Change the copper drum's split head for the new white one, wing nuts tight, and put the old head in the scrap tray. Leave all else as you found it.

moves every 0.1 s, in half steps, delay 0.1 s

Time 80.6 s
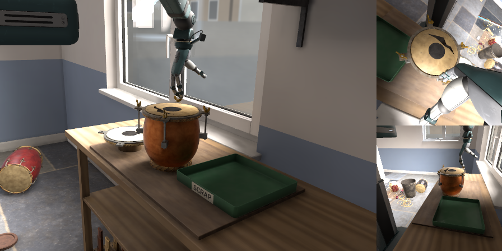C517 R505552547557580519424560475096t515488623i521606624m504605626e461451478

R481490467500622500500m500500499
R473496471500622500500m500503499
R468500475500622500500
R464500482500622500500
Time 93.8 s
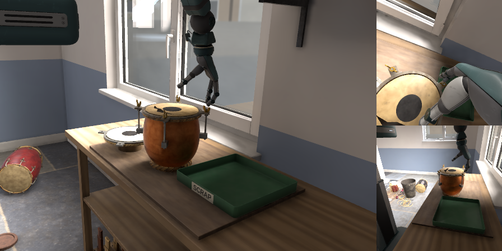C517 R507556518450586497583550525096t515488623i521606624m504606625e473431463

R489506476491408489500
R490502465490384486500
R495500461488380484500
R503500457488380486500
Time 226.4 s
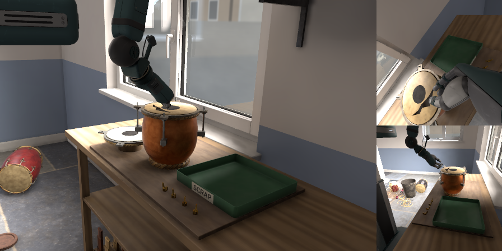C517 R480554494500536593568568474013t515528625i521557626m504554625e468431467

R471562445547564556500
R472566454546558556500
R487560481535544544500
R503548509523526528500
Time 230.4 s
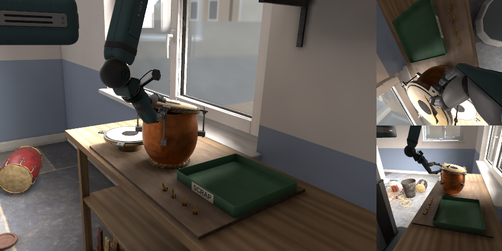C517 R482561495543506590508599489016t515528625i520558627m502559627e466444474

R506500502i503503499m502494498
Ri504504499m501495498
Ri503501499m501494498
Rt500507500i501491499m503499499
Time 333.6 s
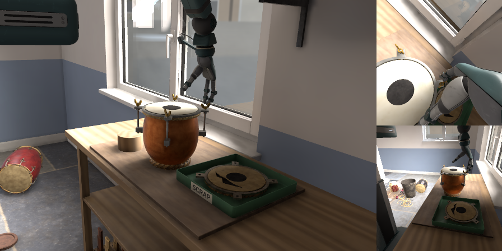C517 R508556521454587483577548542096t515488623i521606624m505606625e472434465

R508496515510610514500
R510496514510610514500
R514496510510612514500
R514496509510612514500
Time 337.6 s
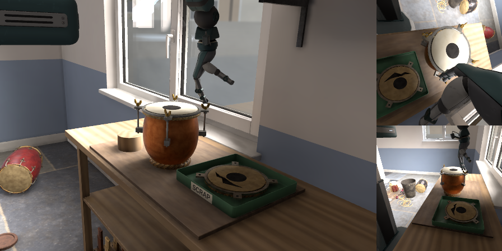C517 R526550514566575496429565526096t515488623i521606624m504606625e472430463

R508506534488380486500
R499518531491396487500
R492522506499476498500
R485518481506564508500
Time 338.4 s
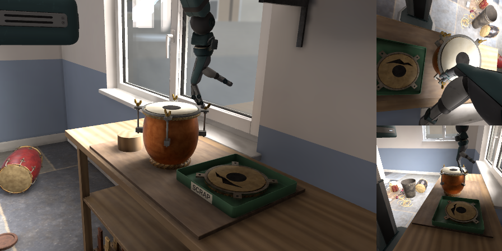C517 R522554515566575495428565527096t515488623i521606624m505604626e472432465

R472506502512622516500
R474504504512620514500m498503499
R477504507512622514500m498504499
R478502512512622514500m497504499
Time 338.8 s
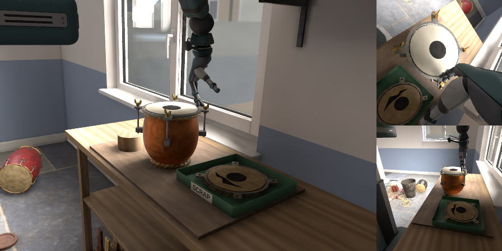C517 R515556513534583456471554579096t515488623i521606624m505605626e471434466

R481502515512620514500
R484500518512622514500
R489500522512622514500
R493500523512622514500
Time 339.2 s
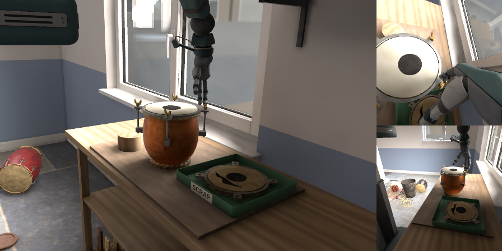C517 R509556516488588453531548582096t515488623i521606624m504607625e472434466

R499498523512620514500
R504496520512620514500
R509496519512620516500
R512496516512622516500m498500500
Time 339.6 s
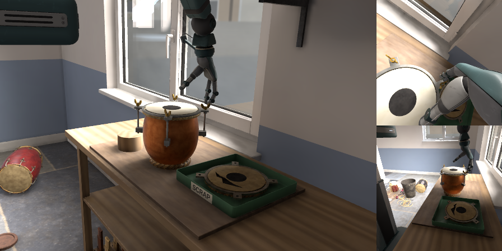C517 R507556523452587490580549535096t515488623i521606624m504608625e472434465

R515496513512622516500
R517494512512622516500m498499500
R519494506512620516500
R520496502512620516500m498498500
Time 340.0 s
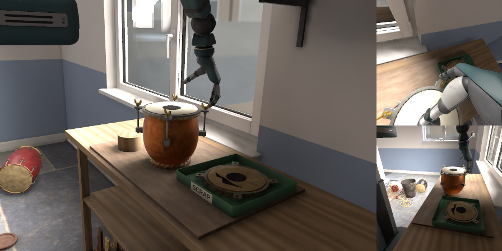C517 R511554529460579546570559460096t515488623i521606624m504609625e472433465

R520498498512622516500
R518498495512620516500m498498501
R517498491512620516500m498498501
R514498490510612516500m498497501
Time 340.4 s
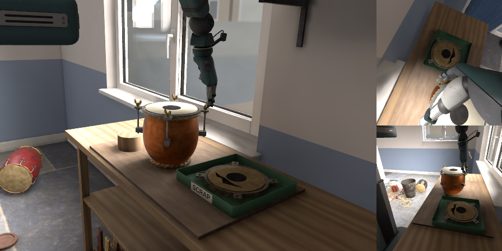C517 R517553529499572569518568429096t515488623i521606624m504608625e472432465

R506500494505574510500
hold
hold
R497500503500500500500
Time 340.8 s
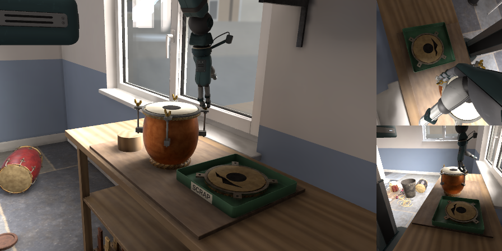C517 R521553527530570565475571434096t515488623i521606624m504607625e471432465

hold
R495498503500492500500m499497500
R485492508495452494500
R474486515491406489500
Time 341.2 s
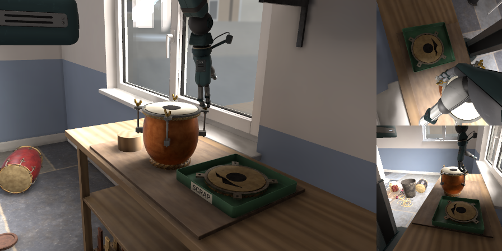C517 R520553527529570565477571434096t515488623i521606624m504607625e471432465

R467484513490384484500
R465484506490380484500
R466490496488380484500
R466496487488380486500m501501500
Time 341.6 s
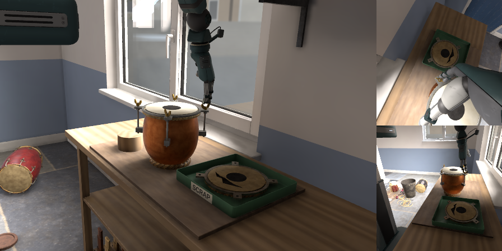C517 R513550529485574566536566434096t515488623i521606624m503604625e470429464

R470500480488378486500m501502500
R477504474488380484500
R484506470488380484500
R490506465488380486500
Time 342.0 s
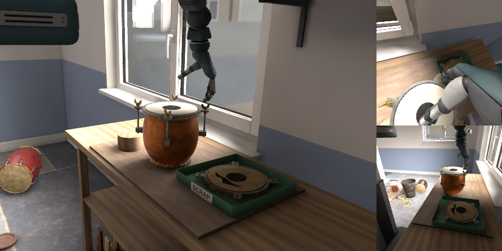C517 R505551523449583522584554492096t515488623i521606624m504606625e470427463

R497504463488380486500
R505504464488380484500
R514502467488380484500
R520502469488380486500
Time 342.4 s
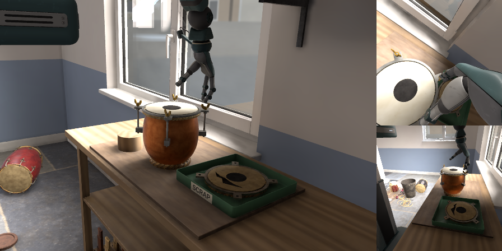C517 R505552515458588477572547551096t515488623i521606624m504606625e471427463

R527502475486380485500
R534500479488378486500
R538498486488380486500
R537496495488380486500
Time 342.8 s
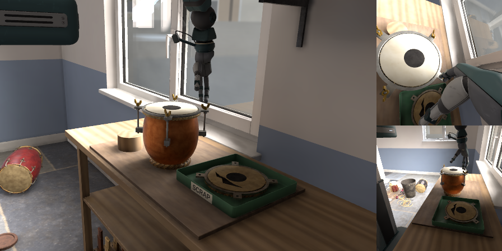C517 R512552508502587450513549586096t515488623i521606624m504606625e472428462

R537496503488380486500
R537496509488378486500
R534494519488380486500
R530494524488380486500
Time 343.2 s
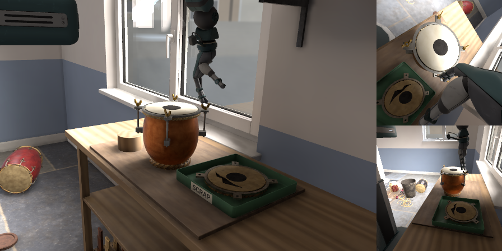C517 R523551510555579472443560557096t515488623i521606624m504606625e473430463

R523494528490380484500
R515496532490380484500
R506506535488380486500
R499518531489396488500
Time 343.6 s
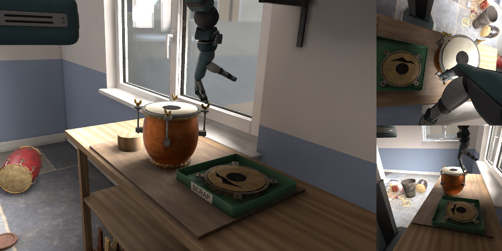C517 R527550517568572516427568500096t515488623i521606624m504606625e472430463

R492522506499476498500
R485518481508564507500
R477512472510610514500
R473508479512620516500
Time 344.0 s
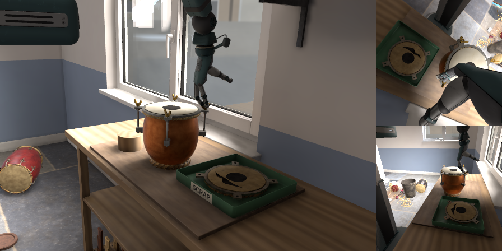C517 R526554519565571528430570484096t515488623i521606624m504605626e472432465

R471508491512622516500
R471506499512620516500m499502499
R472504502512620514500m499503499
R474504502512622514500m498504499
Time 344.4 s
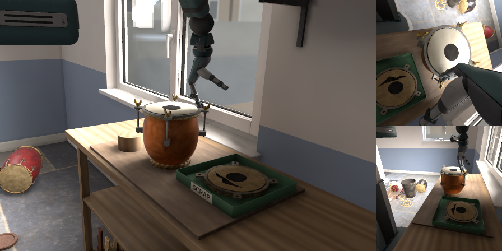C517 R520555514558578477438561550096t515488623i521606624m505604626e471433466

R477504507512622514500
R478502512512622514500m497504500
R480502517512620514500
R484502518512620514500
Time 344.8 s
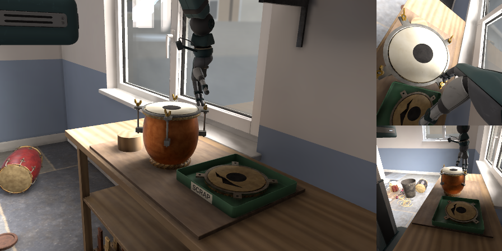C517 R512557514514586450496551586096t515488623i521606624m505606625e472434466

R490500520512620514500
R494498521512622514500
R497498522512622516500
R502498521512622516500
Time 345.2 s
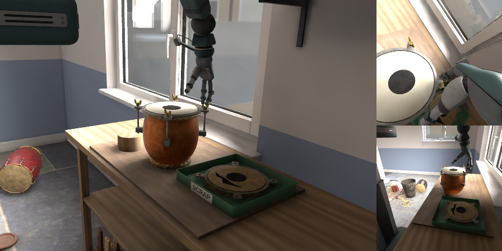C517 R508557519466588467561547564096t515488623i521606624m504608625e472434466

R509498519512622514500m498500499
R512496516512620514500m498499500
R514494515512620516500
R517494512512622516500m498498500
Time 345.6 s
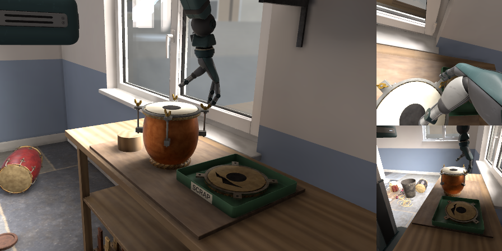C517 R508556526448584516585552500096t515488623i521606624m504608625e472434465

R519496506512622516500
R520496502512620516500m498497500
R519496500512620516500m498497501
R520496496512622516500
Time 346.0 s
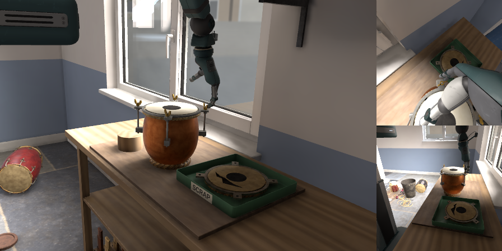C517 R515554529480575563544565437096t515488623i521606624m504608624e472432465

R517498491512622516500m498497501
R514498490510612516500
R506500494505572510500m498497501
R502500501503528505500
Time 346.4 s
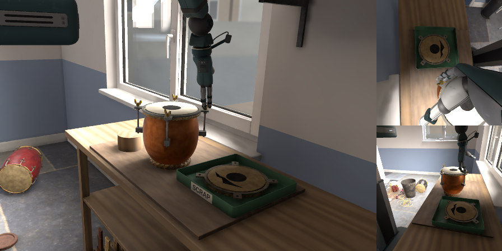C517 R520554528523570568485571431096t515488623i521606624m504607625e471432465

hold
R497498503500500500500m499497500
R494498505500492500500
R486492510495452494500
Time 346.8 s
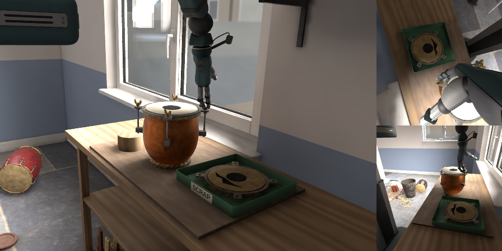C517 R520554527530570565476571434096t515488623i521606624m504607625e471432465

R474486515491406489500
R465484510490384484500
R463484505490380484500
R466490496488380484500m501500500
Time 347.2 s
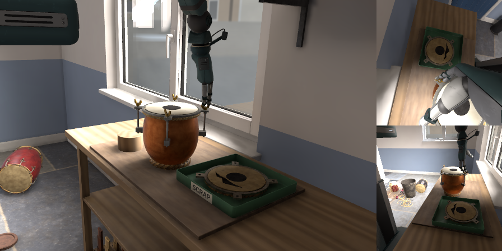C517 R514551529491573568528567431096t515488623i521606624m503604625e470429465

R468496488488380486500m501502500
R472500481488380486500
R476504476488378484500
R482506469488380484500
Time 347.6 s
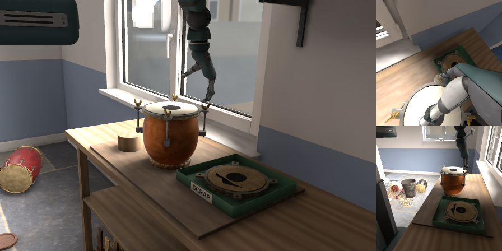C517 R506551525452581534579556475096t515488623i521606624m504606625e470427464

R490504465488380486500
R499504464488380486500
R505504464488380484500
R513504466488380484500
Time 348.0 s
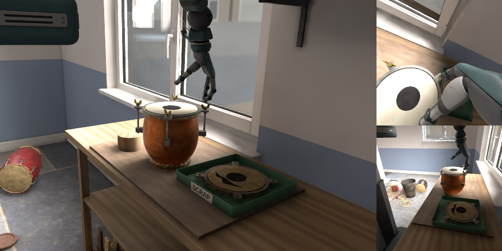C517 R504552517452587489580549535096t515488623i521606624m504606625e471427463

R520502469488378486500
R529500475488380486500
R534500479488380486500
R536498486488380486500
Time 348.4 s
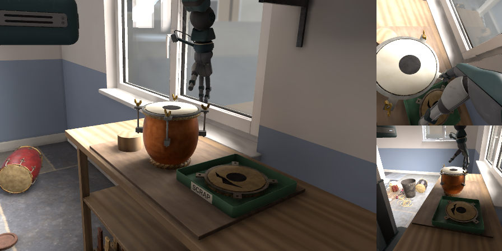C517 R510552509490588453530548583096t515488623i521606624m504606625e472428462

R538496493488380486500
R539494504488380486500
R538496512488380486500
R534494519488378486500
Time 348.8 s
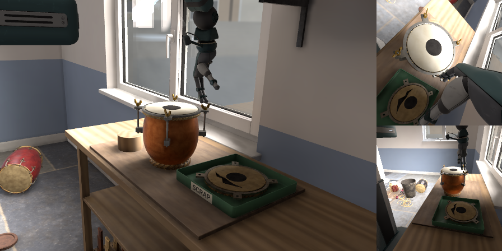C517 R519552508540582459463556574096t515488623i521606624m504606625e473429462

R530494524488378486500
R523494528488380484500
R515496532490380484500
R506506535488380486500
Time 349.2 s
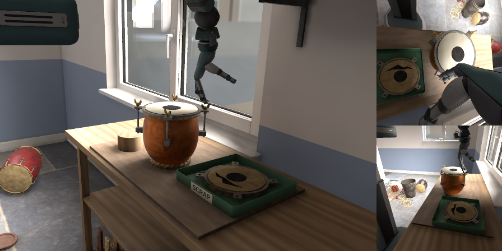C517 R527550516568573509427567508096t515488623i521606624m504606625e472430463

R499518531489396488500
R492522506499476498500
R485518481508564507500
R477512472510610514500
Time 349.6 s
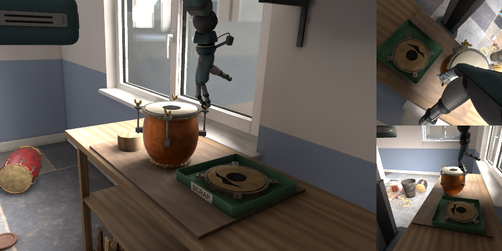C517 R526553521560571537436571470096t515488623i521606624m504606625e472433465

R471508479512620516500
R469508491512622516500
R471506499512620514500m499503499
R472506502512620514500
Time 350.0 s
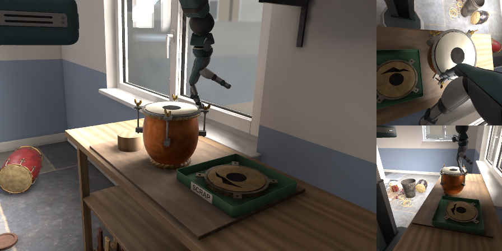C517 R520555514561577483434562543096t515488623i521606624m505604626e471433466

R474504502512620514500m498504499
R477504507512622516500m498504499
R479504512512622514500m498504499
R480502517512622514500
